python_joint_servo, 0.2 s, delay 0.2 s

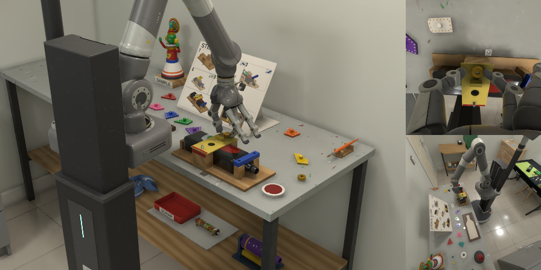R joints 7 17 -6 133 -5 35 72, 432 -87 101, 0 0 -100, -12 -99 0, 37, tips 0 -29 175, 30 124 157, 0 32 179, -30 124 157. Torso joints 753. Base. Camera -967 -1133 950, 69 57 -45, 63 -78 -1
arm.servo_j([0.121, 0.293, -0.112, 2.326, -0.092, 0.606, 1.249])
arm.gripper.move(0.037)
arm.move_thumb(0.000, -0.029, 0.175)
arm.move_index(0.030, 0.124, 0.157)
arm.move_middle(0.000, 0.032, 0.179)
arm.move_ring(-0.030, 0.124, 0.157)
torso.move(0.753)
base.move(0.000, 0.000, 0.000)

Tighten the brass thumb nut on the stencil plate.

arm.servo_j([0.178, 0.294, -0.128, 2.328, -0.081, 0.608, 1.169])
arm.gripper.move(0.032)
arm.move_index(0.030, 0.124, 0.158)
arm.move_middle(0.000, 0.026, 0.178)
arm.move_ring(-0.030, 0.124, 0.158)
